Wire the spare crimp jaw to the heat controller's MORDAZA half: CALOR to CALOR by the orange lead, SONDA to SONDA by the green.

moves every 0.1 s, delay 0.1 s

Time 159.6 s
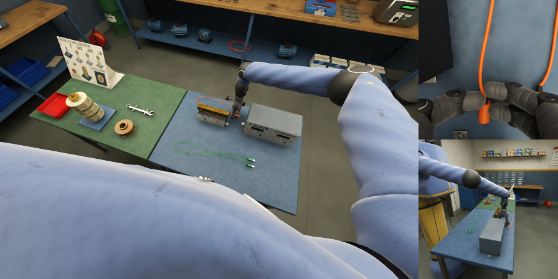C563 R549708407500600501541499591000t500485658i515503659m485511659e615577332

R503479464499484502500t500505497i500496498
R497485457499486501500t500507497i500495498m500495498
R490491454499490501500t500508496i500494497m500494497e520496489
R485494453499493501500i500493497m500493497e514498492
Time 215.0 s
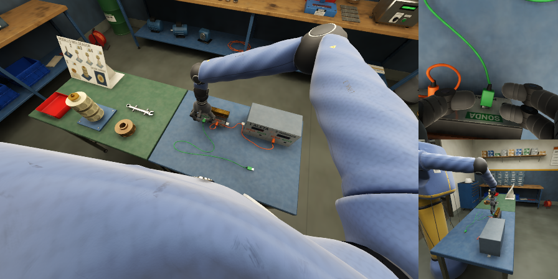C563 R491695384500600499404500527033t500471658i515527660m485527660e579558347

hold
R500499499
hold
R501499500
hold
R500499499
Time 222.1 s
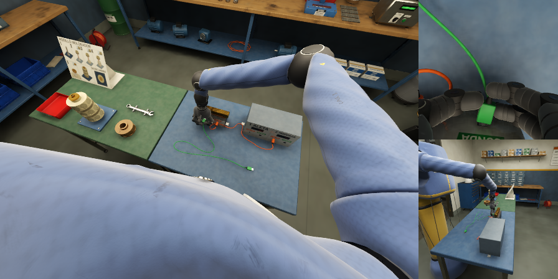C563 R490705384500600501403499526007t500482658i515507659m485517660e580570345

Rt500488502i500519501m500510500
Rt500491501i500512501
Rt500498499i500506500m500503500
Ri500501500
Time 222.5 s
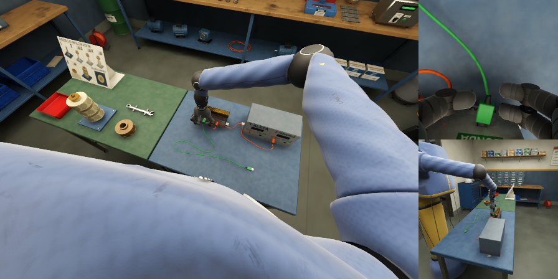C563 R490705384500600501403500526033t500471660i515525660m485526660e579570345

hold
Rt500501500
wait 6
R500498499
R500495500
R500492501
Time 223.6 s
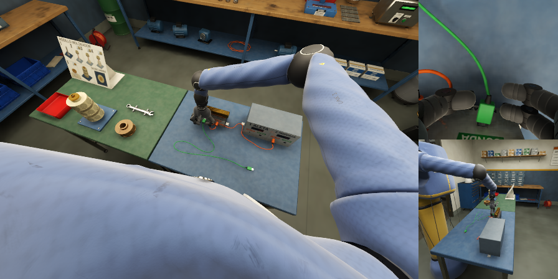C563 R490705384500600501403500526033t500472659i515527660m485527660e579570345

R500488500499500500500
R500484499
R500480499
R499480498
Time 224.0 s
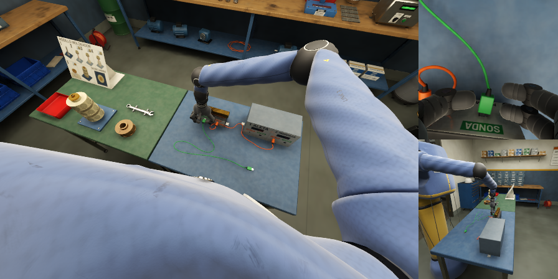C563 R491700384500600500403500526033t500472659i515527660m485527660e580568346

R498484495500501500500
R499490495
R501498500499501499500
R503503505
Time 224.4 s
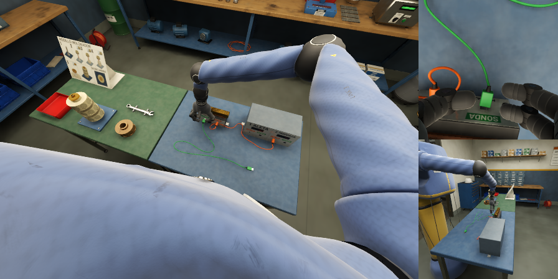C563 R491694384500600500404500527033t500472659i515527660m485527660e582564346

R502503503
hold
hold
R498504499
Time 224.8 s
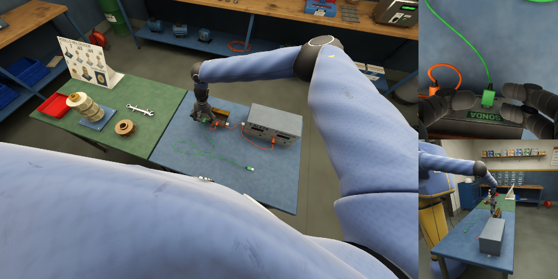C563 R491695384500600499404501528033t500472659i515527660m485527660e581565346

R497510499
R497514499e496509499
R498514499501500501500e499507499
R499512499e499508499
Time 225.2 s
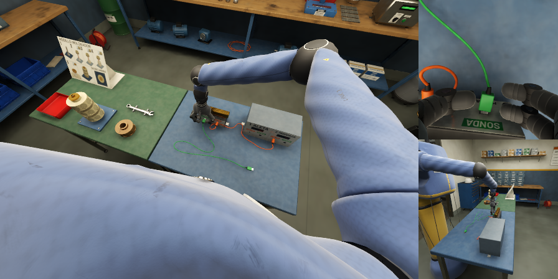C563 R491700385500600499404500527033t500472659i515527660m485527660e580567346

R499510499
R500508499
R500506499
hold
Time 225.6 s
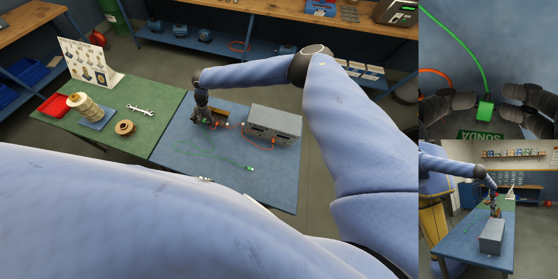C563 R490705385500600500404500528033t500472659i515527660m485527660e579570345

hold
hold
Rt500505500i500495500m500495500
hold
Ri500495500m500495500
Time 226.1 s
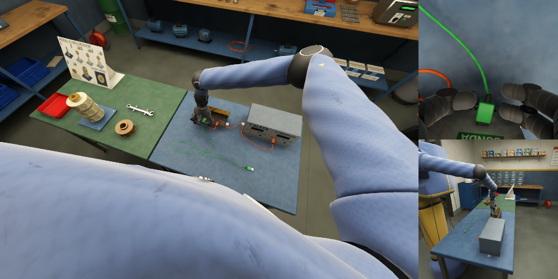C563 R490705385499600500404499528028t500474659i515524660m485525660e579571345

Rt500503500i500495500m500495500
Ri500495500m500495500
Rt500503500i500495500m500495500
Rt500503500i500495500m500495500
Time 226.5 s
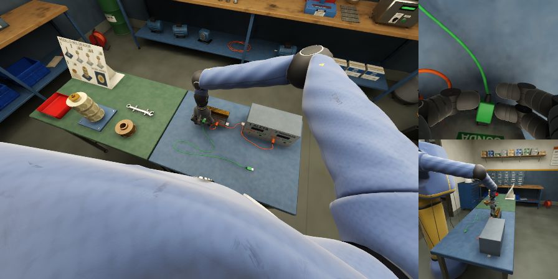C563 R490705384499600500404499528018t500478659i515518660m485518660e579571345

Rt500498500i500495500m500495500
Ri500495500m500500499
Ri500495500m500500499
Ri500495500
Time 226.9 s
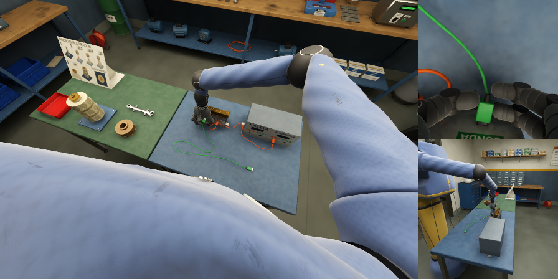C563 R490705385499600500404499527016t500477659i515513660m485517660e579571345

Ri500495500
Rt500504499i500500499m500498499
Rt500507497i500499498m500496498
Rt500508497i500498498m500495498
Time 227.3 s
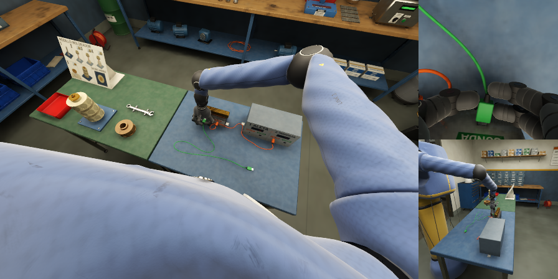C563 R490705384499600500404499528013t500478659i515509660m485516660e579571345

Rt500505498
Rt500505498
Rt500506498i500497499m500495498
hold
hold
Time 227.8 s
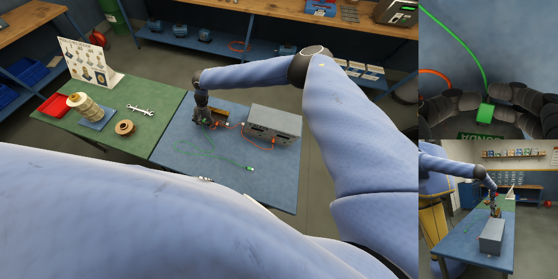C563 R490705384499600500404499527010t500480658i515509659m485516660e579571345

Rt500509496i500493497m500491497
Rt500514493i500490495m500488495
R500499501t500514492m500487494
R501499503t500515492i500490495m500486494
R502499505t500515491i500489494m500486493
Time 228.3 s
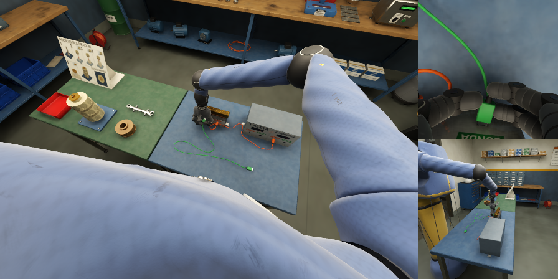C563 R490705385499600500404499527008t500482658i515507659m485516660e579571345

R502499506t500516491m500485493
R503499508t500517490i500488493
R503499509
R504499508500500499500
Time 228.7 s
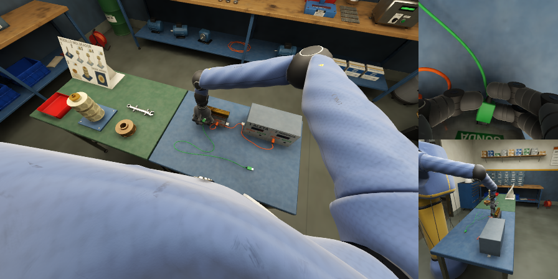C563 R491705386499600500404499527007t500482658i515507659m485515660e579571346

hold
R502499508
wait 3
R502499509
hold
hold
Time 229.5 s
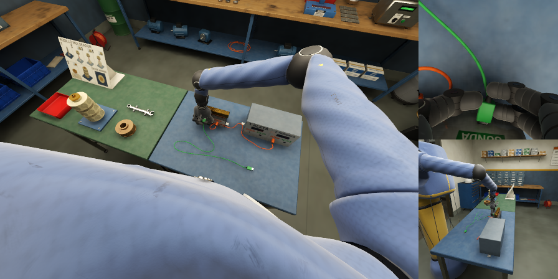C563 R491706386500600501404500526007t500482658i515507659m485516660e579571346

R503499510
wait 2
R501499504
R499499500
R499499499
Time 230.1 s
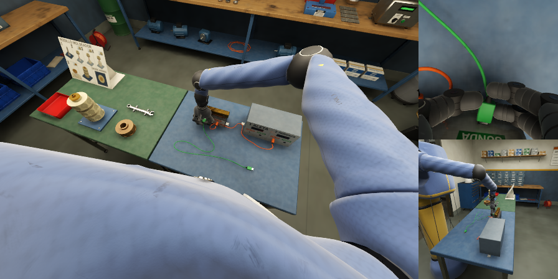C563 R491706386500600501404500527007t500482658i515507659m485516660e579571346

hold
hold
R499498499500500500500
hold
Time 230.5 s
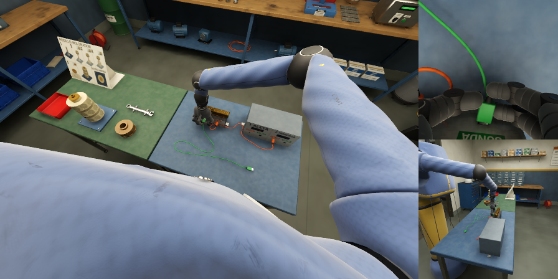C563 R491705385500600501404500527007t500482658i515506659m485516660e579571345

R499499499
hold
Rt500516491i500490494
Rt500507495i500500497m500494496
Rt500496499i500513500m500505499
Rt500490502m500510500
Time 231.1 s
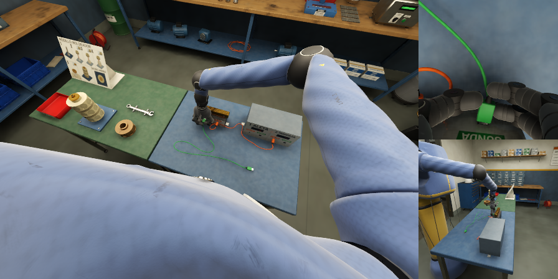C563 R491705385499600501404499527009t500481658i515508659m485516660e580571345

Rt500489502i500516501m500511500
Rt500492501i500512502
R500499499t500498499m500503500
hold
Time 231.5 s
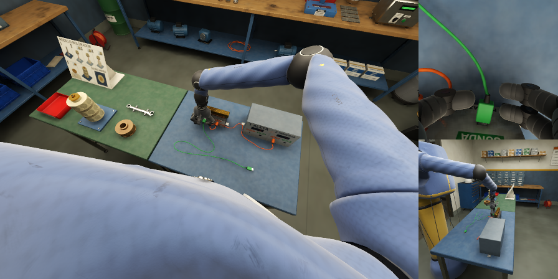C563 R490705385500600501404500527033t500471659i515525660m485527660e580571345

Ri500501500
Rt500501500
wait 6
R499498499
R499495500
R500492500
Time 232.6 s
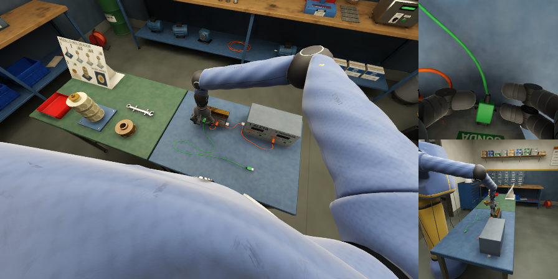C563 R490705385500600501404500527033t500472658i515527660m485527660e580571345

R500488500
R500484500
R500480500
R499480498
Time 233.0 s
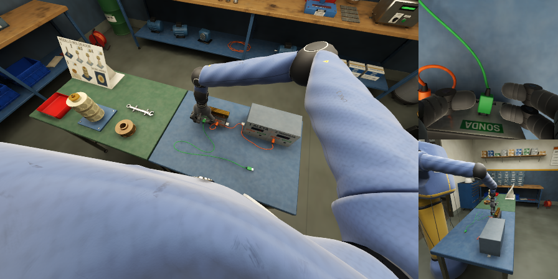C563 R491700385500600501404500527033t500472658i515527660m485527660e581568345

R497484494499500500500
R498491494
R501498499
R503503503
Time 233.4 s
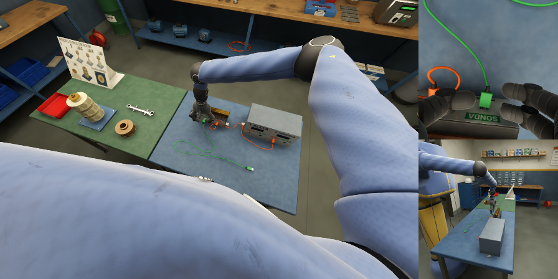C563 R490694383500600500404500527033t500472658i515527660m485527660e582565346

R502503503
hold
hold
R499504499
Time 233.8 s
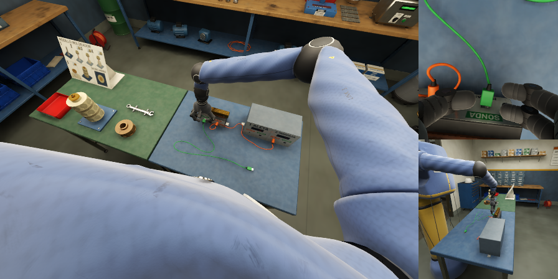C563 R491696385500600500404500527033t500472658i515527660m485527660e582565346

R499509499
R499513498e495508500
R499513498500501499500
R498512499
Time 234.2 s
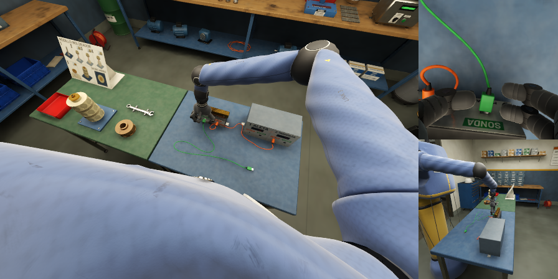C563 R491700384500600499404500527033t500472658i515527660m485527660e581568346

R498510500
R500508500
R500505499
R500502498
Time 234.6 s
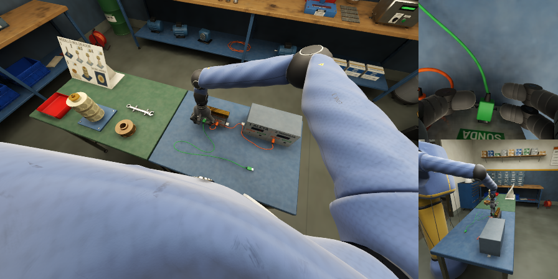C563 R491705385500600499404501528033t500472658i515527660m485527660e579571345

R500500499
hold
hold
Rt500504500i500496500m500496500
Rt500505500i500495500m500495500
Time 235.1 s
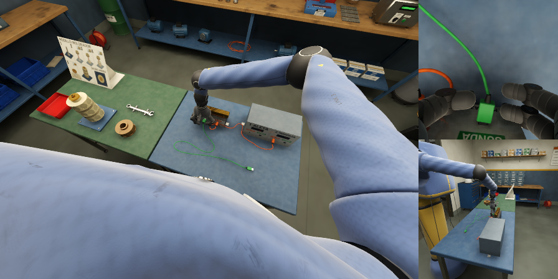C563 R491705385500600500404501528033t500472658i515527660m485527660e579571345

Ri500495500
Rt500503500i500495500m500495500
Rt500502500i500495500m500495500
Rt500503500i500495500
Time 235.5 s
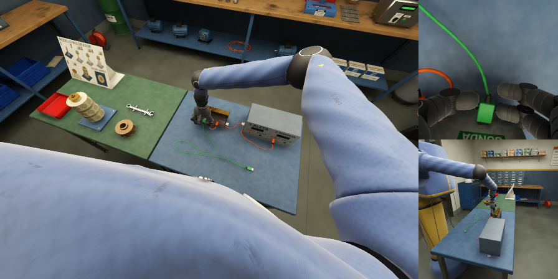C563 R491705385500600500404501528021t500477659i515521660m485521660e579571345

Rt500503500i500495500m500495500
Rt500504500i500495500m500495500
Rt500498500i500495500m500500501
Ri500495500m500501500
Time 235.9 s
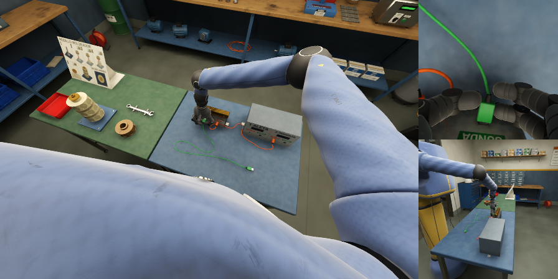C563 R491705385500600500404501528014t500480659i515515660m485517660e579571345

Ri500495500
Ri500495500
Rt500503499i500499499m500498499
Rt500506498i500498498m500495498
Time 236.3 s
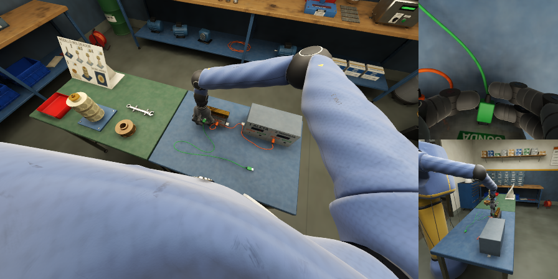C563 R491705385500600500404501528014t500477659i515509660m485518660e579571345

Rt500509497i500497498m500494498
Rt500506498m500495498
Rt500505498m500495498
Rt500505498m500494498
Rt500506498
Ri500497499
Rt500506497i500496498
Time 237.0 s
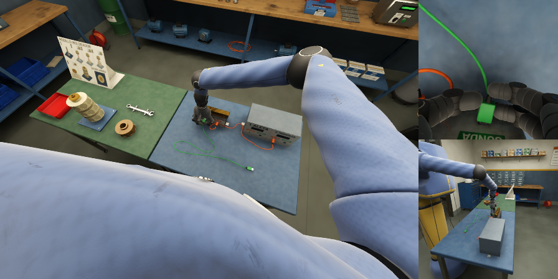C563 R491705385500600500404500528010t500481658i515509659m485517660e579571345

Rt500508496i500495497m500492497
Rt500512494i500491496m500488495
Rt500515492i500490494m500486494
R500499501i500490494m500486493
R501499502t500516490i500489493m500485492
R501499504t500517490i500488493m500484492
R502499506
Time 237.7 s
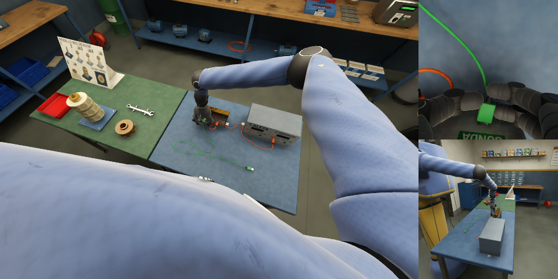C563 R491705385500600500404500527007t500482658i515507659m485516660e579571345

R502499507
R503499508
hold
hold
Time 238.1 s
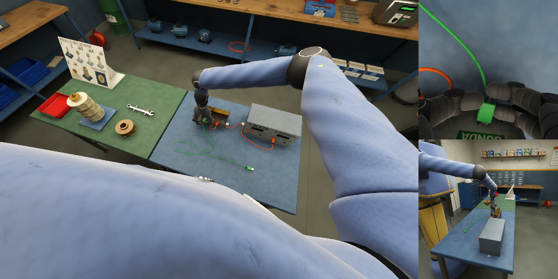C563 R491705386500600500404500527007t500482658i515507659m485516660e579572346

hold
R503498508
R503499509
hold
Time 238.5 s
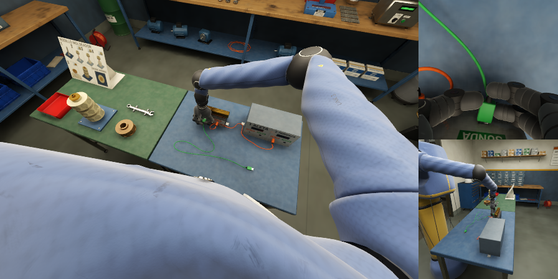C563 R491705386500600500404500527007t500482658i515506659m485516660e579572346

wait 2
R502499505t500515492i500490495m500486494
R502499503t500514493i500491495m500487494
R502499502t500513493i500492495
R501499500t500512494i500492496m500488495
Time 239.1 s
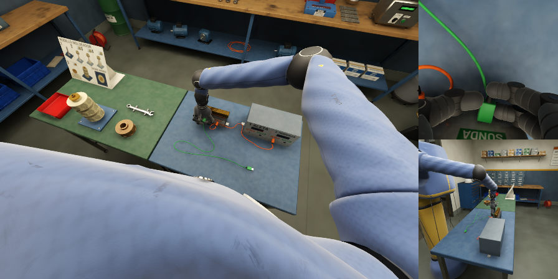C563 R491705386500600500404500527007t500482658i515506659m485517660e579571346

Ri500493496
Rt500511494
hold
Rm500489495
hold
R501499500
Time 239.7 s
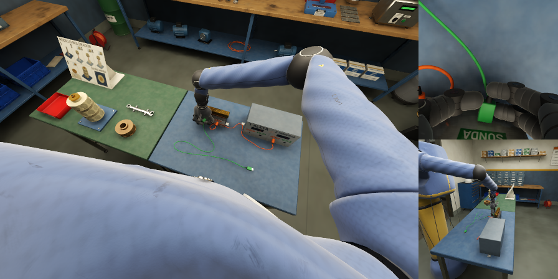C563 R491705385500600500404500527007t500482658i515506659m485517661e579571345

R500499499t500511495
R500499498
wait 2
Ri500494496
Rt500506496i500500498m500494496
Rt500497499i500511500m500503498
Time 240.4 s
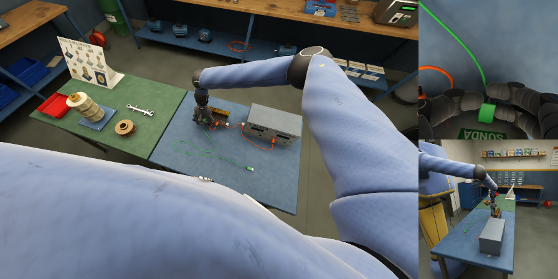C563 R491705385500600500404500527007t500482659i515507659m485517661e580571345

R499500498t500490501i500513500m500508499
Rt500489502i500515501m500509500
Rt500492501i500513501
Rt500497499m500503500
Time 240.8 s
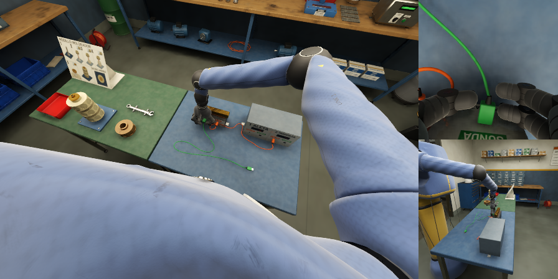C563 R491705385500600500404501528028t500473660i515521660m485525660e579572345

Rt500500499i500504500
hold
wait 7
R500498499
R500496499
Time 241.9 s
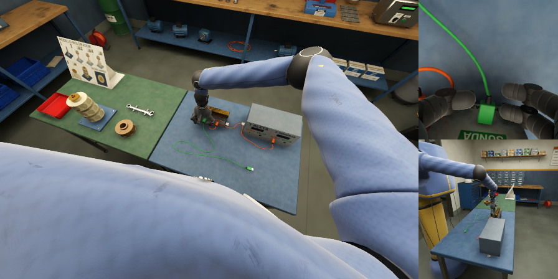C563 R491705385500600500404501528033t500472659i515527660m485527660e579572345

R500493499
R499488499
R499485499e503488501
R499481500
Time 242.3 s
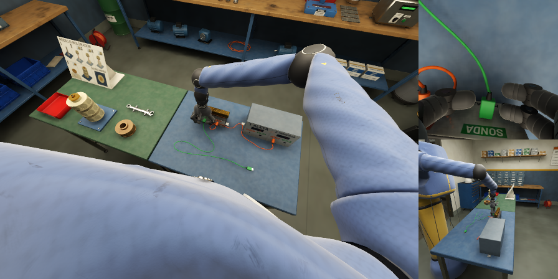C563 R491702385500600500404500528033t500472659i515527660m485527660e580570345

R499480500
R499487499
hold
hold
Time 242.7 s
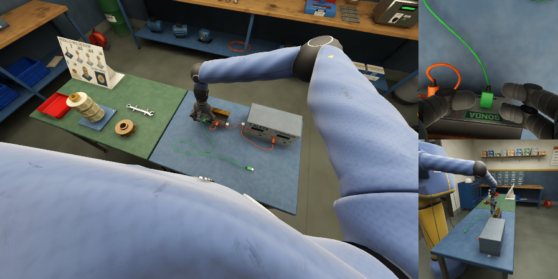C563 R491696385500600500404500528033t500472659i515527660m485527660e581565346

hold
R502494491
R505490483
R513490475500504500500
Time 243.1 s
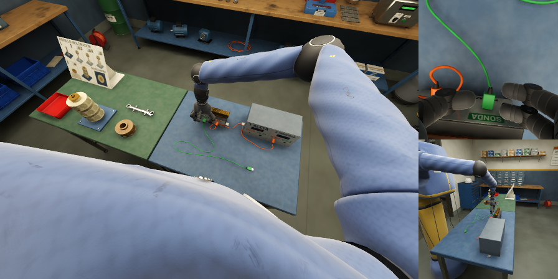C563 R492695382501600500404501528032t500472659i515527660m485527660e582565346

R521493469500509500500
R527496465500514500500e539505489
R531498464500518500500e541506487
R530499465499519500500e540506486
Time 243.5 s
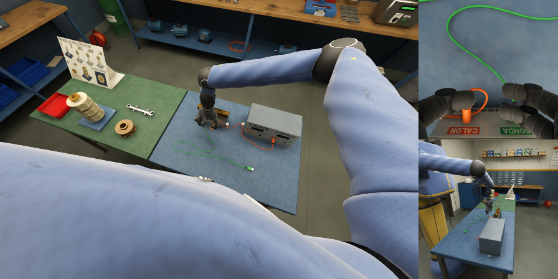C563 R501692370500600500409500542033t500472659i515527660m485527660e595565343

R528499468499520500500e535507486
R525499471499520500500
R523500473499519500500e528506487
R523500474499520499500e521491492
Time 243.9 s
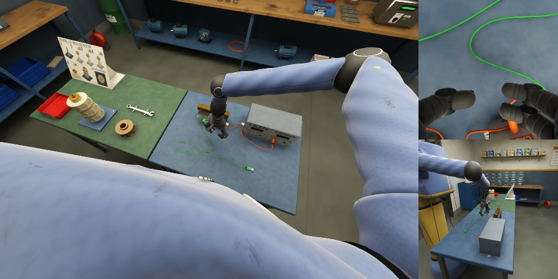C563 R513693357499600500426499567033t500472659i515527660m485527660e610567337

R523500475500520499500e519486493
R521499475500519500500e523494489
R522500475499520500500
R522499475499520500500
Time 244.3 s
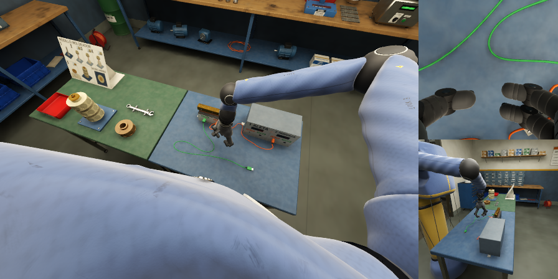C563 R523692346500600501448499585033t500472659i515527660m485527660e620564333

R523500475499519500500
R523499475500519499500
R523500474500519499500e526504482
R523500473499519500500e527503480
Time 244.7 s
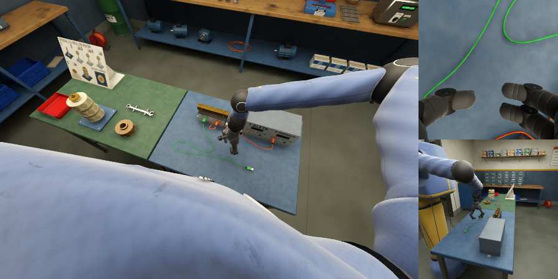C563 R533693336500600501475499597033t500472659i515527660m485527660e631567325

R523501473499519500500e528503479
R519502478500514500500e521504482
R513502484500509499500e515505487
R509501488499507499500
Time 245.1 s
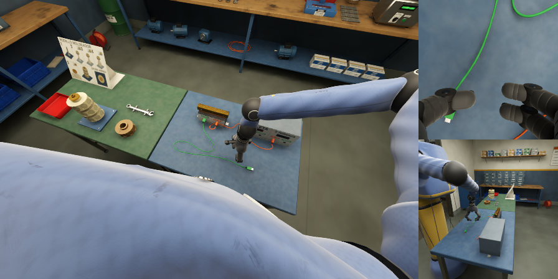C563 R543693326499600501499499600033t500472659i515527660m485527660e642568318

R508501489499506500500e514510485
R508502489500506500500e518526477
R509502488500506500500e521547466
R506501492500504500500e516539472
